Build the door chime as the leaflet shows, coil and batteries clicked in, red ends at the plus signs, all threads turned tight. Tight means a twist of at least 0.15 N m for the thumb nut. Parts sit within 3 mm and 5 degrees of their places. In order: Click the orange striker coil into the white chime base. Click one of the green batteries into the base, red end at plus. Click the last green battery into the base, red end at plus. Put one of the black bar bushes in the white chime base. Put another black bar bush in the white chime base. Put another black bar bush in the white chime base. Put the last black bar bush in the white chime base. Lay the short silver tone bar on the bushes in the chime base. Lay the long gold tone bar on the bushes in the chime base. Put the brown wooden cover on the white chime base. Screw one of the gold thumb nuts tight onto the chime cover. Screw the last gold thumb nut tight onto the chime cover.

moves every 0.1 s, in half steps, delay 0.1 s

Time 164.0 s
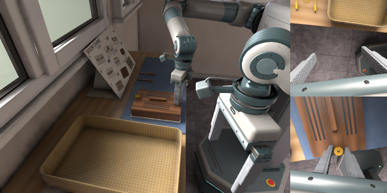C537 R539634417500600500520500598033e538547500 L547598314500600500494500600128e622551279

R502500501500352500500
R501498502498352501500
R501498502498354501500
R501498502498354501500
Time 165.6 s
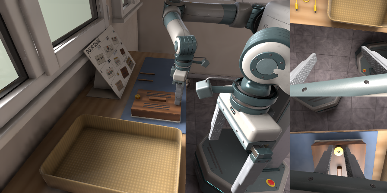C537 R539634417500600500485500401033e537554502 L547598314500600500494500600128e622551279

R501498502500352500500
R502498501500352500500e499506498
R503498503500354500500
R503498503500354500500
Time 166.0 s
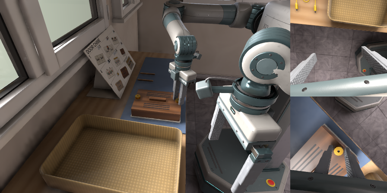C537 R539634417500600500562500422033e537555502 L547598314500600500494500600128e622551279

R503498503500360500500
R501498502500398500500
R501498502500442500500
hold
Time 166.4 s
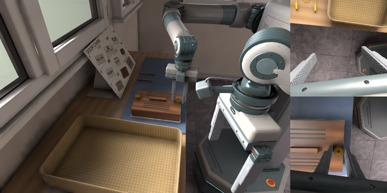C537 R539634417500600500599500483033e537556502 L547598314500600500494500600128e622551279

R502498501500494500467
hold
hold
hold
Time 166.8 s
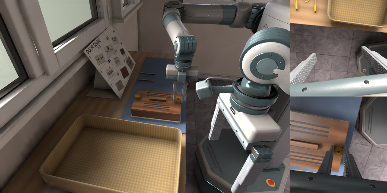C537 R539634417500600500599500486025e537556502 L547598314500600500494500600128e622551279

R502498501498508501500
R502498501498546501500
R502498501500590500500e501492496
R502498501500624500500
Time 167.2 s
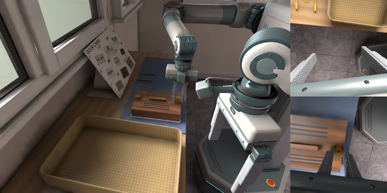C537 R539634417500600500591500458025e537556502 L548598314500600500494500600128e622551279

R502498501500640500500
R501498502500644500500
R501498502500646500500
R501498502500648500500
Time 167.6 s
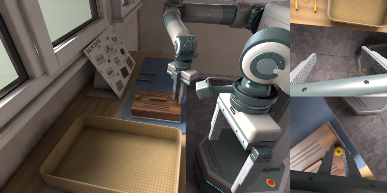C537 R539634417500600500543500410025e537555502 L548598314500600500494500600128e622552279

R501498502500648500500
R501498502500648500500
R501498502500648500500e500492494
R501498502500648500500
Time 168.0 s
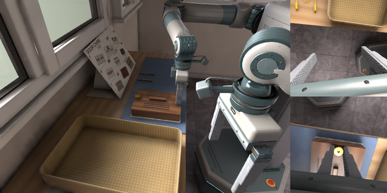C537 R539634417500600500453500411025e537554502 L548598314500600500494500600128e622552279

R501498502500648500500
R501498504500648500500
R501498504500648500500
R501498504500648500500e501490496
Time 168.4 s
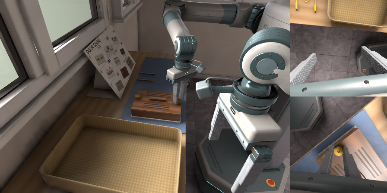C537 R539634417500600500403500474025e538553502 L547598314500600500494500600128e622551279

R501498504500648500500
R501498504500646500500
R503498503500646500500
R503498503500648500500
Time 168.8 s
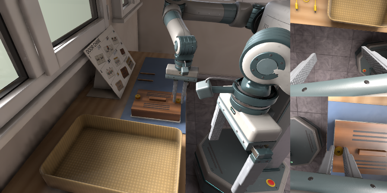C537 R539634417500600500410500544025e538551501 L548598314500600500494500600128e622551279

R503498503500648500500e501490496
R503498503500648500500
R503498503500648500500
R503498503500648500500e502488491
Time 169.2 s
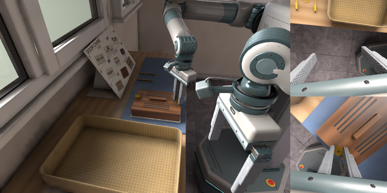C537 R539634417499600500481500598025e538549501 L547598314500600500494500600128e622551279

R503498503499648498500
R503498503499646498500
R502498501500646500500
R502498501500648500500
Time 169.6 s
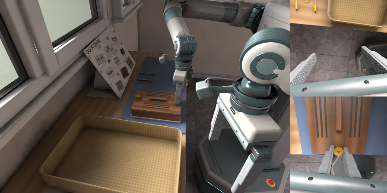C537 R539634417500600500550500586025e538547501 L547598314500600500494500600128e622551279

R502498501500640500500e502484493
R502498501500602500500
R502498501500558500500
hold
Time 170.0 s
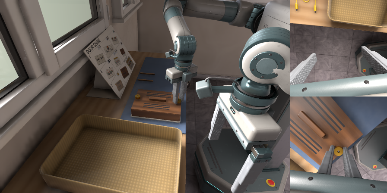C537 R539634417500600500592500539025e538545500 L547598314500600500494500600128e622551279

hold
hold
hold
R502498501500500500510
R502498501500500500509
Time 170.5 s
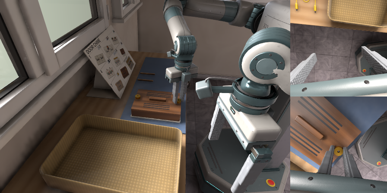C537 R539634417500600500593500537025e538545500 L547598314500600500494500600128e622551279

hold
hold
R501498502500476500500
R502498501500432500500
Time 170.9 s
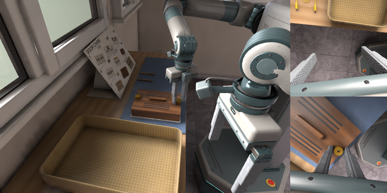C537 R539634417500600500593500538034e538545500 L548598314500600500494500600128e622551279

R502498501500390500500
R502498501500366500500
R501498502500356500500
R501498502498354501500
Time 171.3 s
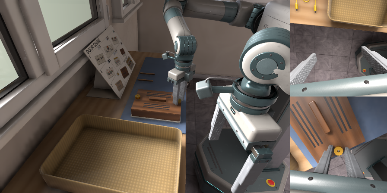C537 R539634417500600500557500582034e538547500 L548598314500600500494500600128e622551279

R501500504498352501500
R503500503500352500500e499512502
R502498501500352500500
R502498501500352500500
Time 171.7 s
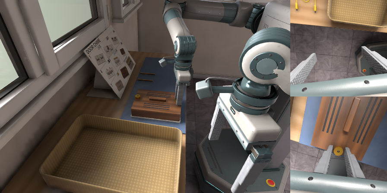C537 R539634418500600500479500598034e538549501 L547598314500600500494500600128e622551279

R502498499500354500500
R501498502500354500500
R501498502500354500500e499506498
R501498502498352501500
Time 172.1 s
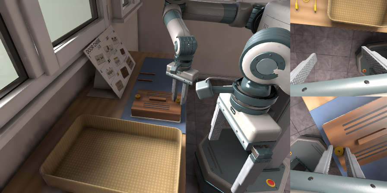C537 R539634417500600500409500542034e538551501 L547598314500600500494500600128e622551279

R502498501498352501500
R502498501500352500500
R502498501500352500500
R502498501500352500500
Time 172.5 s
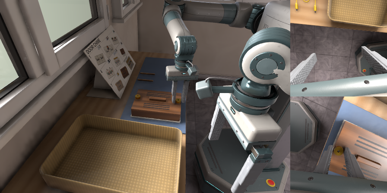C537 R539634417500600500407500462034e538553501 L548598314500600500494500600128e622551279

R501498504500352500500
R501498504500354500500e499506498
R501498502500354500500
R502498501500354500500
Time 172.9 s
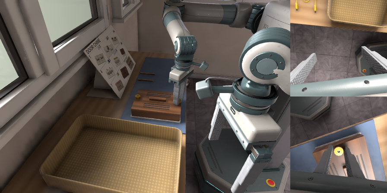C537 R539634417500600500465500406034e537554502 L547598314500600500494500600128e622551279

R502498501500352500500
R502498501500352500500
R501498502500352500500
R501500502500352500500e499506498
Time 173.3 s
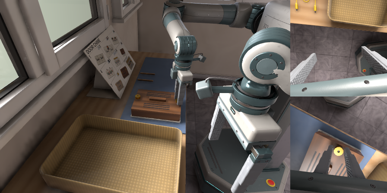C537 R539634417500600500535500406034e537555502 L547598314500600500494500600128e622551279

R501500502500352500500
R502498501500354500500
R502498501500378500500
R502498501500422500500
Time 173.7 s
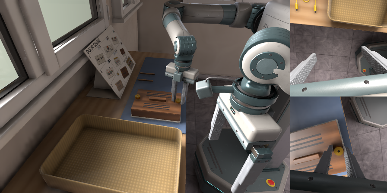C537 R539634417500600500592500462034e537556502 L547598314500600500494500600128e622551279

hold
hold
R501498502498496501467
hold
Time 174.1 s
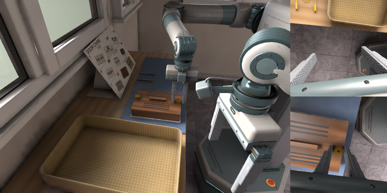C537 R539634417500600500599500485034e537556502 L547598314500600500494500600128e622551279

hold
hold
R503498503500524500500
R503498503500568500500
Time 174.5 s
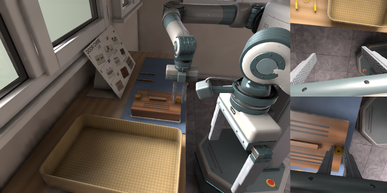C537 R539634417500600500599500483025e537556502 L548598314500600500494500600128e622551279

R503498503500610500500e500496494
R503498503500634500500
R503498503500644500500
R503498503500646500500
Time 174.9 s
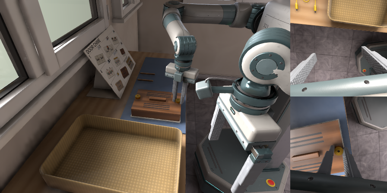C537 R539634417500600500568500427025e537556502 L547598314500600500494500600128e622551279

R503498503500648500500e501490496
R503498503500648500500
R502498501500648500500
R502498501500648500500
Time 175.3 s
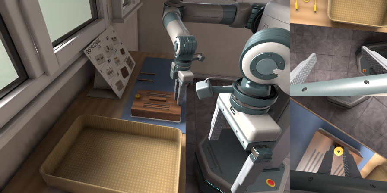C537 R539634417500600500502500400025e537554502 L548598314500600500494500600128e622551279

R502498501500646500500
R502498501500646500500
R502498501500648500500
R502498501500648500500e500494494
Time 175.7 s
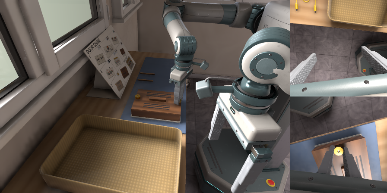C537 R539634417500600500429500430025e537553502 L547598314500600500494500600128e622551279

R502498501500648500500
R502498501500648500500
R502498501500648500500e501490496
R502498501500648500500
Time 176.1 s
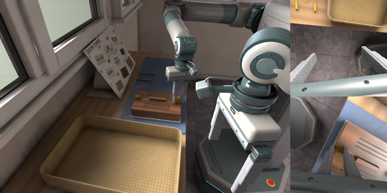C537 R539634417500600500401500515025e538552501 L547598314500600500494500600128e622551279

R502498501500648500500
R502498501500648500500
R502498501500648500500
R501498502500646500500e501488498
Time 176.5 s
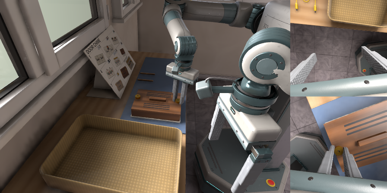C537 R539634417500600500436500577025e538551501 L547598314500600500494500600128e622551279

R501498502500646500500
R501498502500648500500
R501498502500648500500
R501498502500648500500
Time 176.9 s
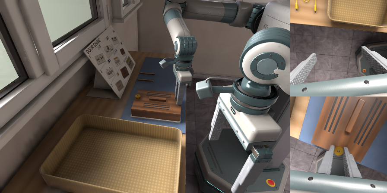C537 R539634417500600500522500597025e538548500 L548598314500600500494500600128e622551279

R501498502500648500500
R501498502500648500500
R501498502500624500500
R501498502500580500500
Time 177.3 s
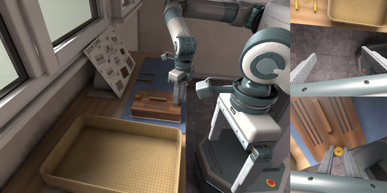C537 R539634417500600500586500552025e538547500 L548598314500600500494500600128e622551279

hold
hold
hold
hold
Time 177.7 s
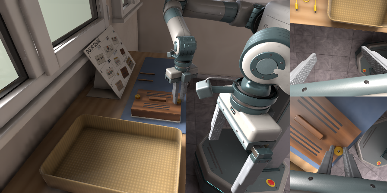C537 R539634417500600500593500537025e538547500 L548598314500600500494500600128e622551279

R501498504501500502510
R501498504501500502508
hold
hold
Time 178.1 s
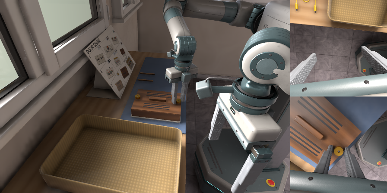C537 R539634418500600500593500537033e538546500 L547598314500600500494500600128e622551279

R504498501500492500500
R502498501500456500500e499502498
R502498501500414500500
R502498501500380500500
